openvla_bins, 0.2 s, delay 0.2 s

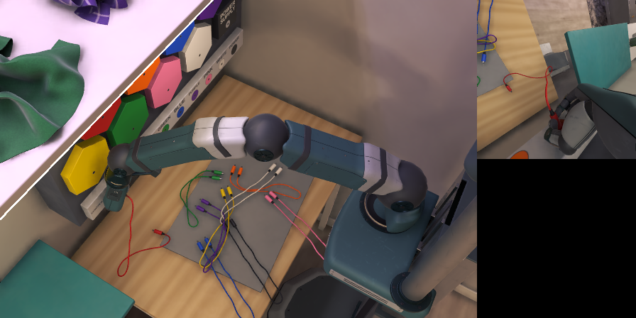R -332 93 1366, -18 -10 98, -35 94 3, 2, tips 19 33 107, 19 54 108, 7 46 63. Base. Camera 1493, 1 -55 -83

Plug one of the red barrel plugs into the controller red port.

128 128 128 128 128 128 0 128 128 128 128 128 128 128 128 128 128 128 128
